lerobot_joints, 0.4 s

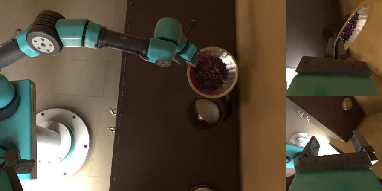R joints -20 -15 102 146 -63 -21, 391 -236 1370, 63 -4 -77, 50 -74 44, 94. L joints -14 52 52 -14 43 60, 890 127 1105, 57 -25 -78, 52 -63 58, 8. Camera 653 -223 2017, 3 25 -97, 99 -12 0
{"right_j1.pos": -20.2, "right_j2.pos": -14.8, "right_j3.pos": 101.9, "right_j4.pos": 146.0, "right_j5.pos": -63.0, "right_j6.pos": -20.9, "right_grip.pos": 100, "left_j1.pos": -13.8, "left_j2.pos": 52.5, "left_j3.pos": 52.0, "left_j4.pos": -14.4, "left_j5.pos": 43.0, "left_j6.pos": 60.0, "left_grip.pos": 9}

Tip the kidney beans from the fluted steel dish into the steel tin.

{"right_j1.pos": -20.1, "right_j2.pos": -14.8, "right_j3.pos": 101.9, "right_j4.pos": 146.1, "right_j5.pos": -63.0, "right_j6.pos": -21.0, "right_grip.pos": 100, "left_j1.pos": -14.2, "left_j2.pos": 56.4, "left_j3.pos": 44.8, "left_j4.pos": -18.4, "left_j5.pos": 46.2, "left_j6.pos": 59.6, "left_grip.pos": 0}
